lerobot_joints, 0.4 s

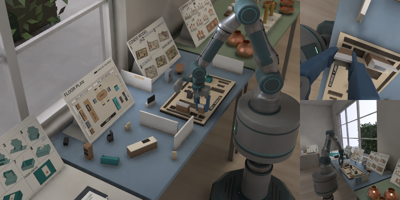R joints -16 18 135 -3 32 120, 370 88 76, -7 -5 -100, 98 -21 -5, 33. Torso joints 118. Base. Camera 127 1948 1463, 22 -78 -58, -97 -26 -1
{"j1.pos": -15.6, "j2.pos": 17.6, "j3.pos": 135.1, "j4.pos": -3.0, "j5.pos": 31.5, "j6.pos": 120.2, "grip.pos": 37, "t1.pos": 118.1, "forward.pos": 0.0, "left.pos": 0.0, "turn_left.pos": 0.0}

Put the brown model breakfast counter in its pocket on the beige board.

{"j1.pos": -15.8, "j2.pos": 19.1, "j3.pos": 135.6, "j4.pos": -3.0, "j5.pos": 29.8, "j6.pos": 123.2, "grip.pos": 30, "t1.pos": 118.2, "forward.pos": 0.0, "left.pos": 0.0, "turn_left.pos": 0.0}
